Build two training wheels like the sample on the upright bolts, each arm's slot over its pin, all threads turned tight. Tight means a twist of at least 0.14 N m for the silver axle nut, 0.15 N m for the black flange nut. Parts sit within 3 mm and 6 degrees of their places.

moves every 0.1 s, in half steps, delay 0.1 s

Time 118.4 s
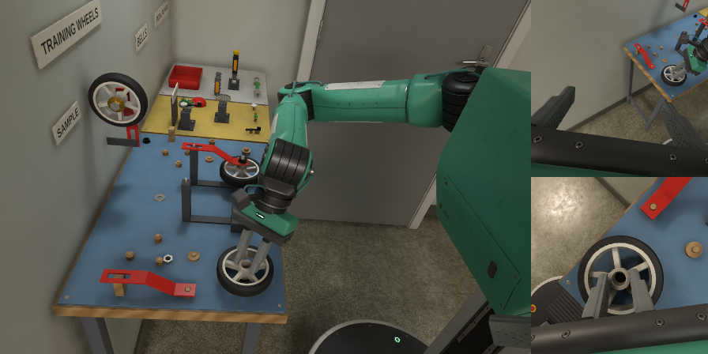C538 R509635356478592467417500556026e536598465 L541551271428558537556518581110e606588194

R499446521500508500500
R495436544502518501500
R491432570503528499500
R489434588503534499500
R487440599502538501500
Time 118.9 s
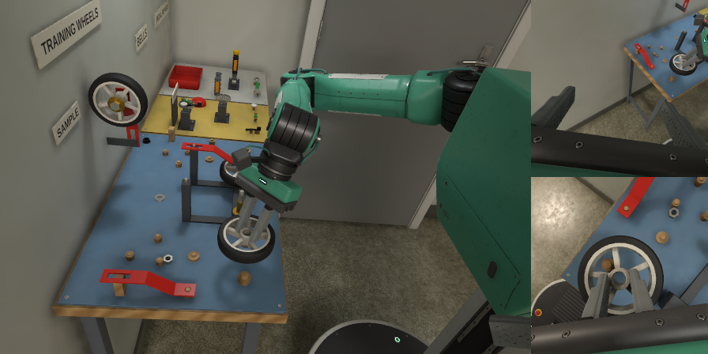C538 R507619369472592473428499570026e538590473 L541551271428558537556518581110e606588194

R487450603502540501500
R486470600499540502500
R487488591497536501500
R492498573497528501500
R495500549497520501500
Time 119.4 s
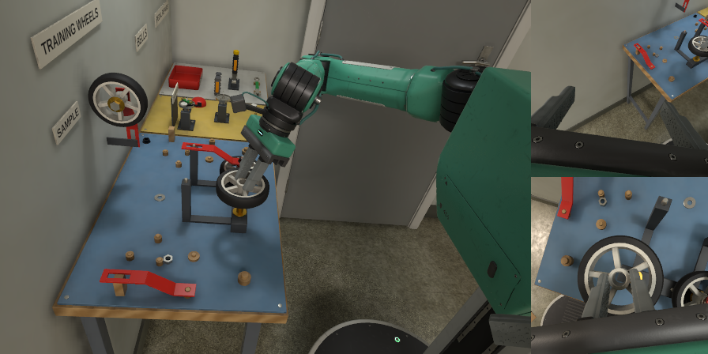C538 R503613393464592482454500589026e550585488 L541551272428558537556518581110e606588194

R498500525
R500500507500504500500
R502500501
hold
R503500502
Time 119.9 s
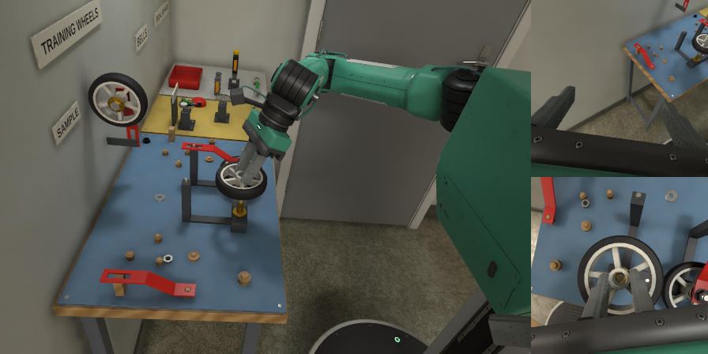C538 R503613396463592483459500591026e552585490 L541551272428558537556518581110e606588194

R506514502
R507530500e507508504
R507542500
R503544502
R502536501
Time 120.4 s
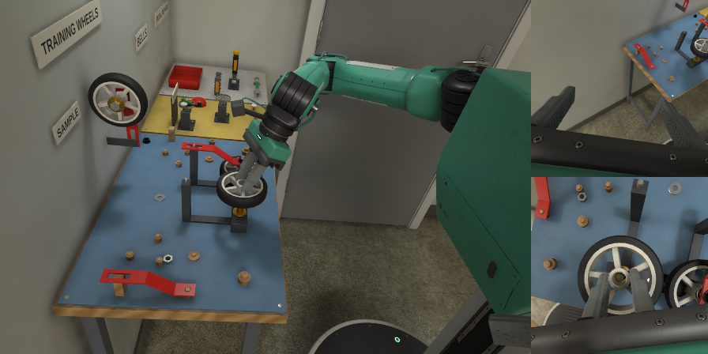C538 R504621396463592483459500591026e554587491 L541551272428558537556518581110e606587194

R502526501
R502526501
R502530501
R502530501
R502532501
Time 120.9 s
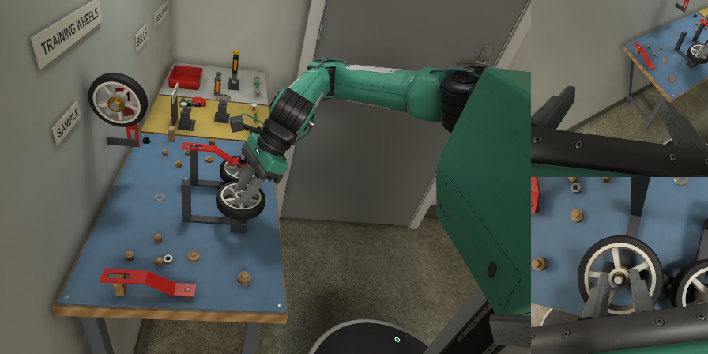C538 R504627396462591483459500591026e556590492 L541551272427558537556518581110e606588194

R502534501501500498500
hold
hold
hold
R501520503
R501528503
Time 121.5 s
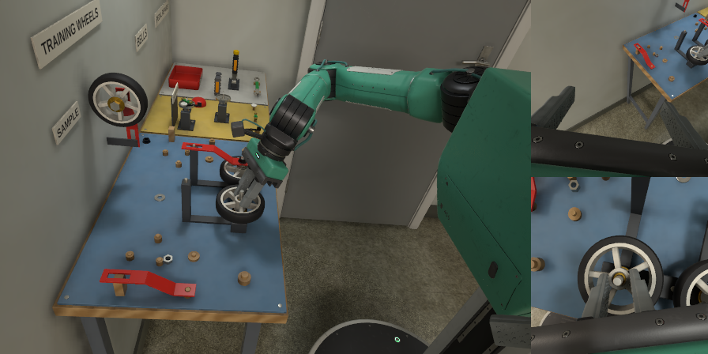C538 R504630395462591483459500591026e557592492 L541551271428558537556518581110e606588194

R501534503
R501532503
R501526503
R501524503
R502514501
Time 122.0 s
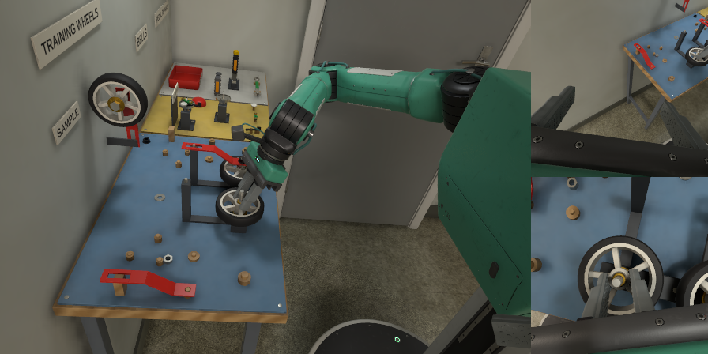C538 R504632395461590483459500591026e557593492 L541551271427558537556518581110e606588194

R502506501
R502502501
R502498501
hold
hold
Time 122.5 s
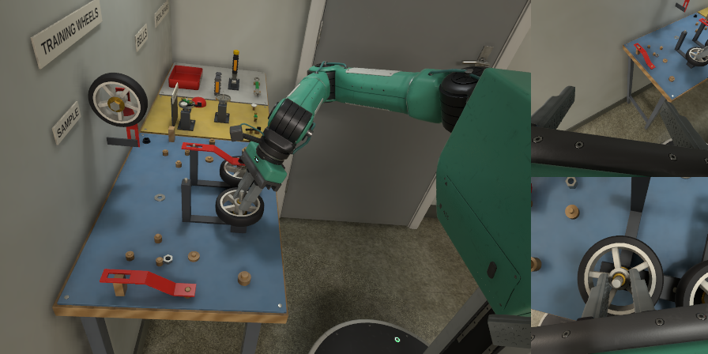C538 R504632395463591483459500591026e557592491 L541551272428558536556518581110e606587194

hold
R502498501500500500510
hold
hold
hold
hold
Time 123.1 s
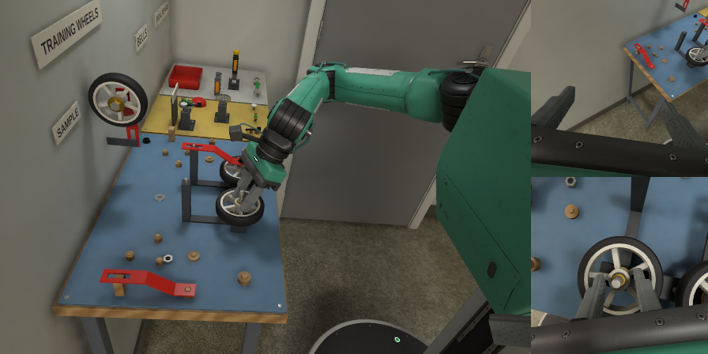C538 R504632395463591483459500591036e557592491 L541551272428558537556518581110e606587194

hold
R502480501
R503458502500502500500
R503428502499516494500e475468491
R503406502498532489500
R505392503498546485500
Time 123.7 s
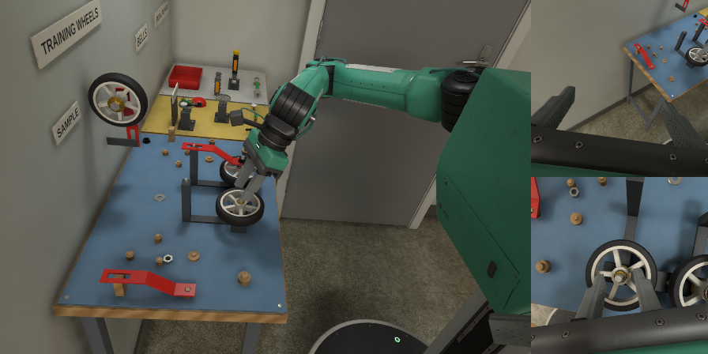C538 R504619396465593487470502595036e552587489 L541551272428558536556518581110e606587194

R507388504499554483500e444450462
R504386505501560484500e444418465
R498394506501564487497e454390471
R474438514503570488500e469388478 Le497502501
R447492521503576488500e479406477
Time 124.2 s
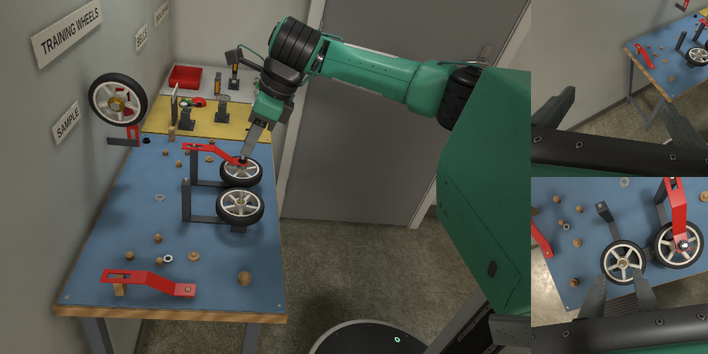C538 R502594397475597504524502597033e540565482 L541551271427558536556518581110e605588194

R425538528505572492500e482446479
R419560531507566497500e476490471
R420572530507562500500e470518465 Le506498499
R419574527509562501500
R419572527510560504500
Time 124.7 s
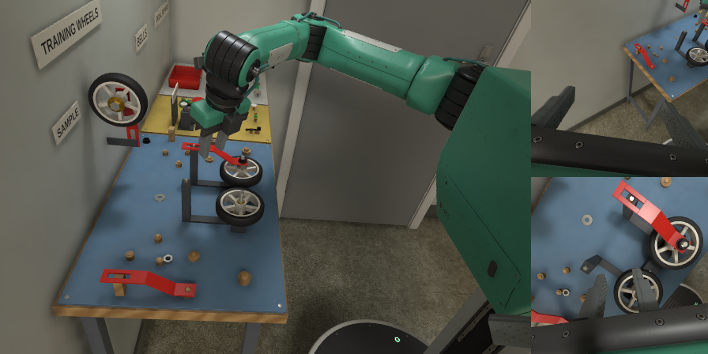C538 R481608404488597522576495565033e534560474 L541551272428558536556518581110e606588194

R419572527513560506500
R418574529514560509500
R419576527515560510500
R428578523514556511500
R443578516516552512500
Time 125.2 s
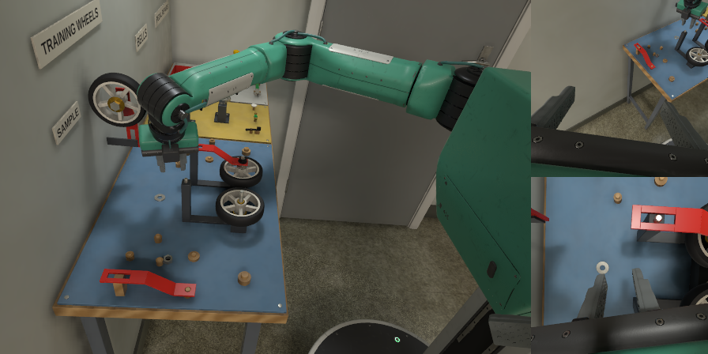C538 R460627411498592538599495516033e525569458 L541551271428558536556518581110e606587194

R463566510512538510500
R481548504507522507500
R493526503502508504500
R501508503501502503500
hold
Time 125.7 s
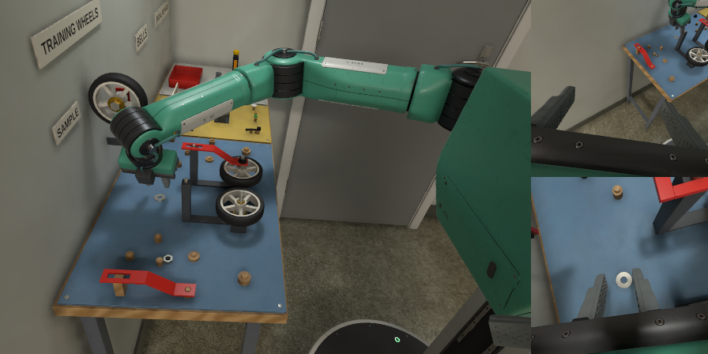C538 R454638412502590544600500496033e522574451 L541551271428558537556518581110e606587194

hold
R503512502
R504526505
R506536506
R504536505
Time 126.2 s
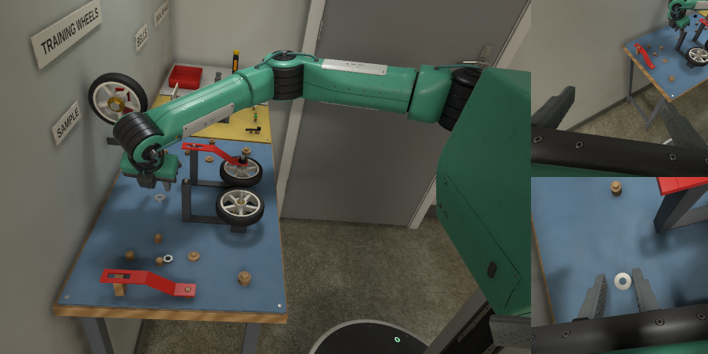C538 R455642412501590544600500496033e522576451 L541551271428558537556518581110e606588194

R505528503
R503518502500500500500
hold
hold
R502500501
R502500501500500500467
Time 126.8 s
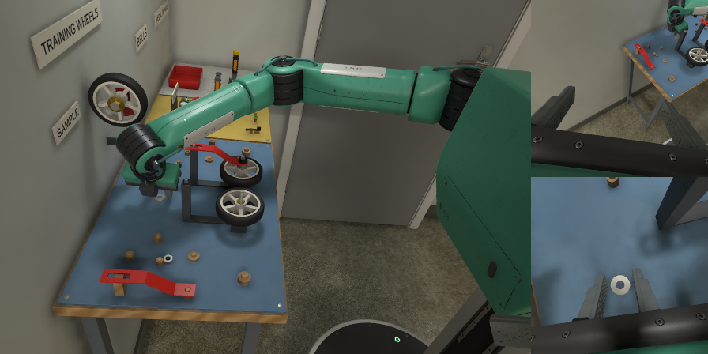C538 R455646413502590545600500496033e523579450 L541551271428558537556518581110e606588194

hold
hold
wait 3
R500482500499502502500
R499460497498502503500
R498428489495502511500
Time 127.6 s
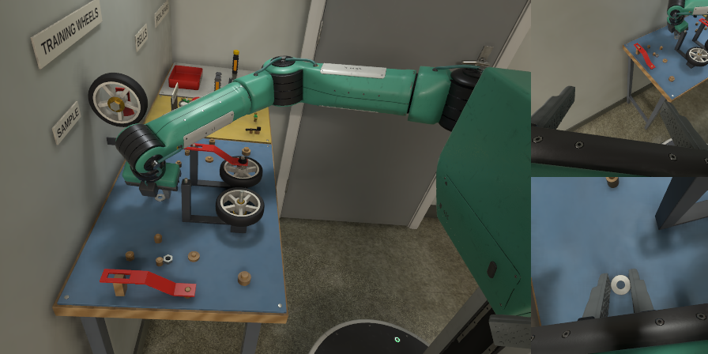C538 R455644412502590544600500495024e522577451 L541551271428558537556518581110e606588194

R505410482493498515500
R531408482490474508500
R563424486488446500500
R589442495490428496500e547466591
R603456499493420496500
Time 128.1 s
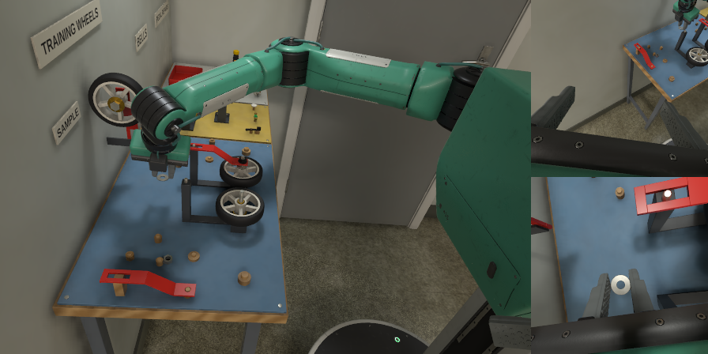C538 R463624408486593535598507520024e529567466 L541551271428558537556518581110e606588194

R607470492496416495500
R609480481500412496500
R606488468504410500500
R604492459508410505500e533490538
R595498458510418506500e523490527
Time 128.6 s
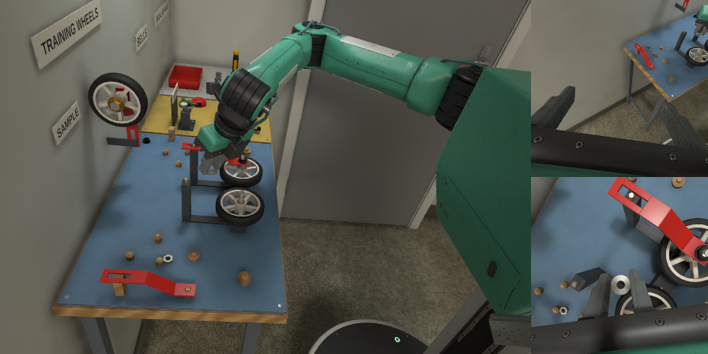C538 R490617403467593516556506583024e541564483 L541551272428558537556518581110e606588194

R581502461510430506500e515496517
R561506470510446506500e508502510
R543508480508462505500e503502507
R524506489503480502500
hold
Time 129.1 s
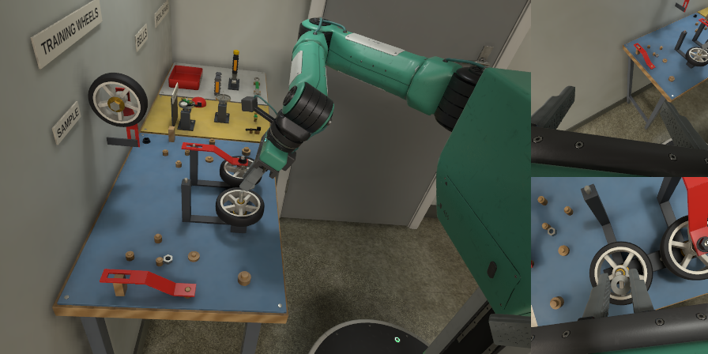C538 R506618395456590504509500600024e544563485 L541551272428558537556518581110e606587194

R503500502
hold
R499500502
R488502504
R475506506
R475510506
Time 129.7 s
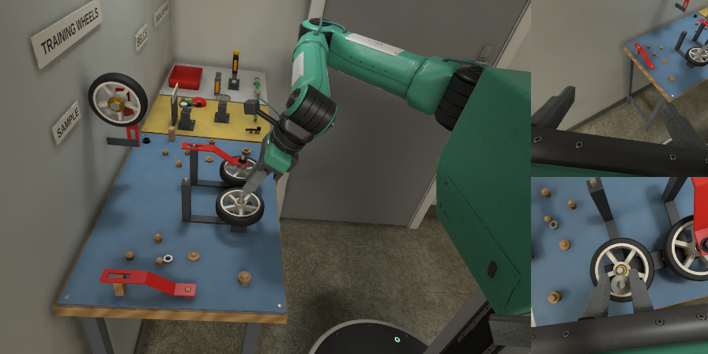C538 R505619396456590504508500600024e544564486 L541551272428558537556518581110e606587194

R483512504
R493512503
R499516502
R502526501
R503534502
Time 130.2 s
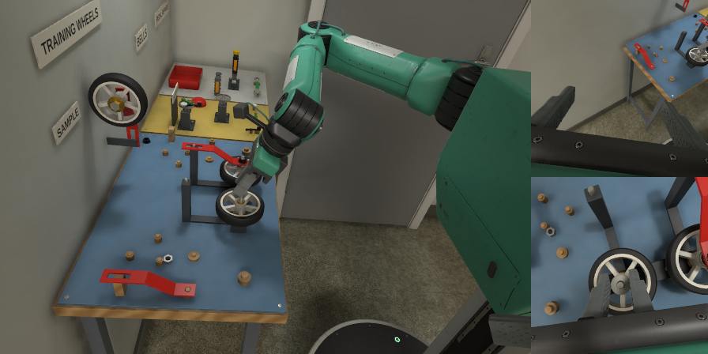C538 R502623396456590503508500600024e544566485 L541551271428558537556518581110e606587194

R502532501
R502522501
R502512501
hold
hold
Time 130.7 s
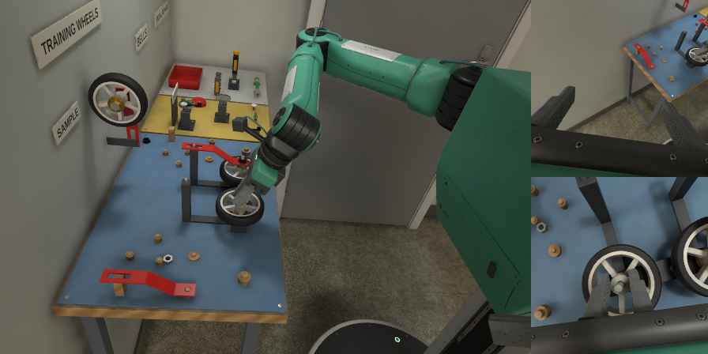C538 R502629396456590503508500600024e544569485 L541551272428558537556518581110e606587194

hold
R502502501500500500510
R502502501500500500509
R502500501
hold
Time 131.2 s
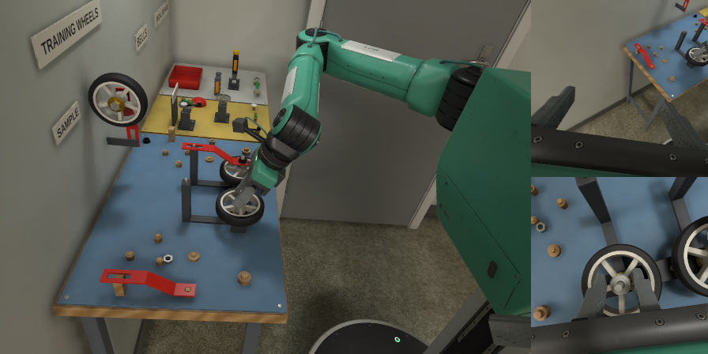C538 R502629396456590504508500600033e544570485 L541551272428558537556518581110e606587194

hold
hold
R502482501
R500466500500498500500e498478499
R489452488500492500500e491468492
R473452471501482498500
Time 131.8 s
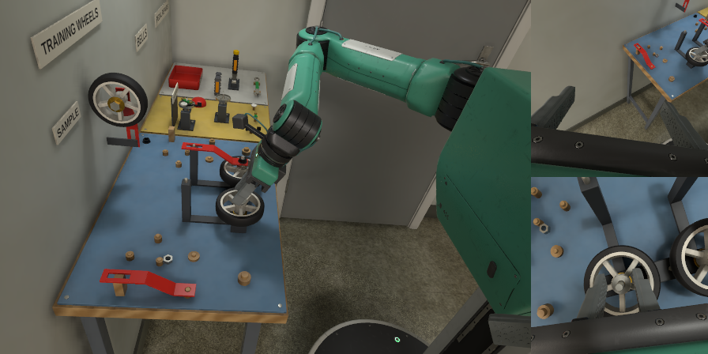C538 R501625396456590503507500600033e543566485 L541551272428558537556518581110e606588194

R455478452500470496500
R437512439500462496500
R430536434499458497500
R431542433498458499500
R435542435499458502500e466522453
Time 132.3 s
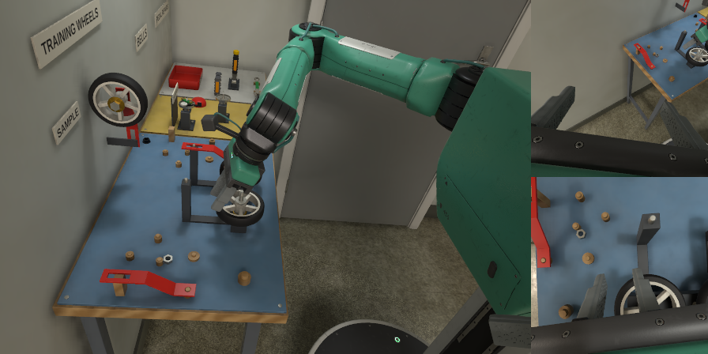C538 R487625381460591491477500597033e534567474 L541551271428558536556518581110e606587194

R435540435498458503500e467518451
R440536441498462503500
R449532449498468503500
R462524462498476503500
R476516475498484503500
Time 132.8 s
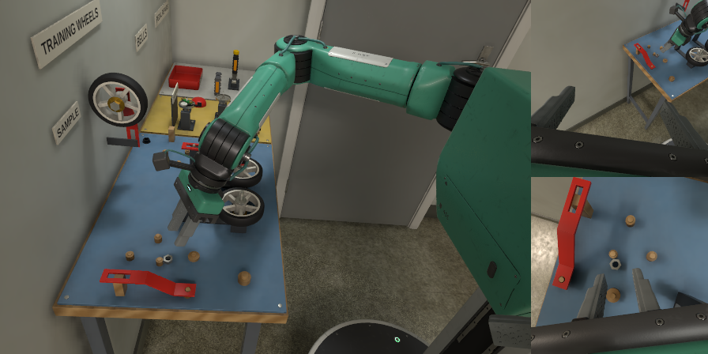C538 R471635366464591477447500585033e527572463 L541551271428558537556518581110e606587194

R489508491
R498502499499496502500
hold
R502498501
R502500501500502500492
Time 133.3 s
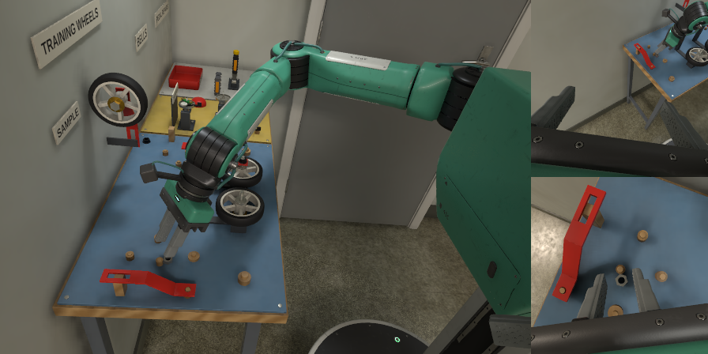C538 R469637363464590474442500581033e527573462 L541551271428558537556518581110e606588194

R502510501500500500500
R503522502
R503532502
R502536501
R502528501
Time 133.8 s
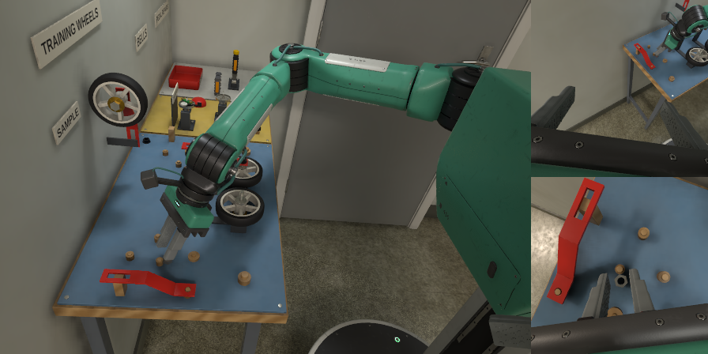C538 R469642363465590475442500581025e527576461 L541551271428558537556518581110e606588194

R502518501
hold
hold
hold
R501498503500500500475
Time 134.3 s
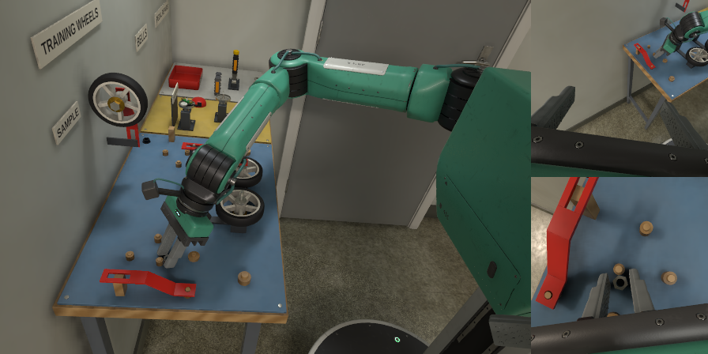C538 R469646363465590475442500581025e527577461 L541551271428558537556518581110e606588194

hold
hold
hold
hold
hold
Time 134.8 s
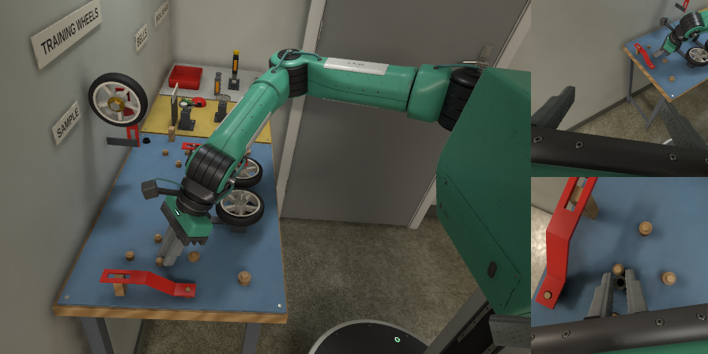C538 R469646363465590475442500581016e527577461 L541551271428558537556518581110e606588194

R503482502
R508462505e500476507
R523440519500502500500
R541430536500506500500
R558432551500508500500
R570442561500510500500
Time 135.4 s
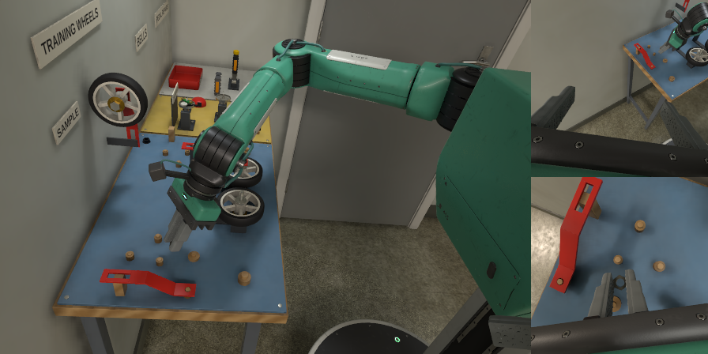C538 R475633368464590476444500583016e531570469 L541551271428558537556518581110e606587194

R574450566500512500500
R576452567500512500500e551474565
R578454568501512498500e554472565
R578456568501512498500e559476564
R571470564501510498500e560486559
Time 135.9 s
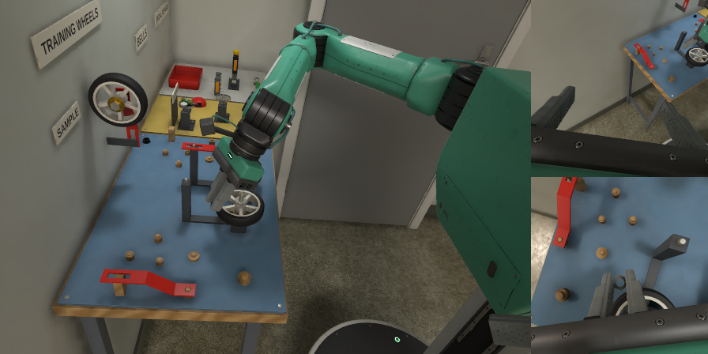C538 R494621385461590480453499588016e545563487 L541551272428558537556518581110e606588194

R563484557500508500500e555492547
R550498544500508500500
R535504531
R520504517499504497500
hold
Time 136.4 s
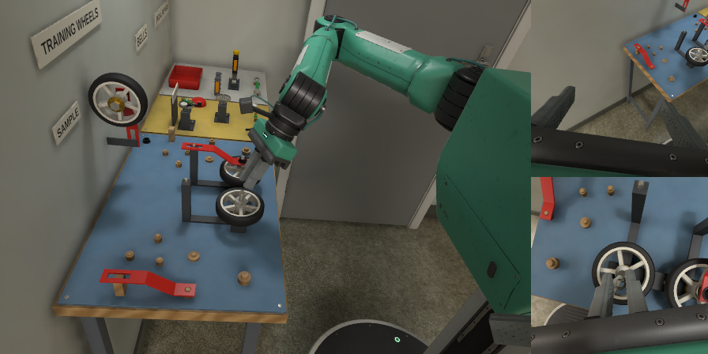C538 R506618397460590482459500591016e556563496 L541551272428558537556518581110e606587194

R502498501500500500500
hold
R500498500
R490502496
R482506491
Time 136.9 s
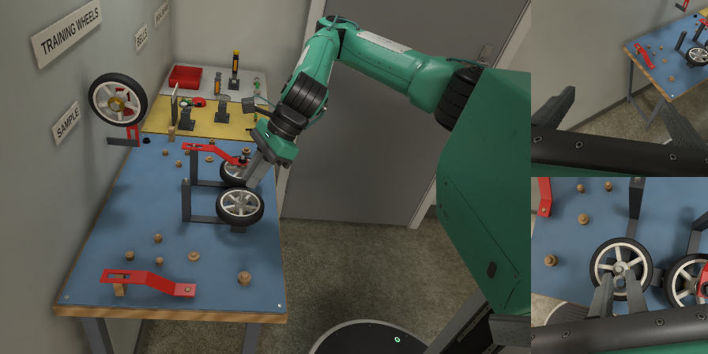C538 R506618397460590482459500591016e555563496 L541551272428558537556518581110e606587194

R480510490
R488510493
R495512497
R500514500
R502520501
